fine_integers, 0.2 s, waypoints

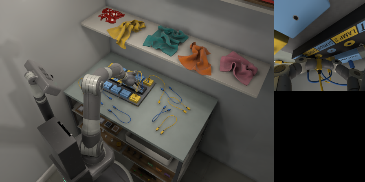R 646 210 53, 58 -22 -78, 45 89 9, 6, tips 0 -17 158, 30 120 161, 0 13 159, -30 120 161. Base. Camera -233 -691 1381, 46 48 -74, 73 -69 0
64551,20983,5252,6187,23940,-873,616,0,-1672,15762,3034,11956,16143,0,1273,15862,-3034,11963,16117,0,0,0

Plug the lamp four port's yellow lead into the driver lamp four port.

64624,21067,4940,6181,23940,-868,0,0,-231,14890,3034,11156,16743,0,-890,14470,-3034,11163,16717,-2,2,6
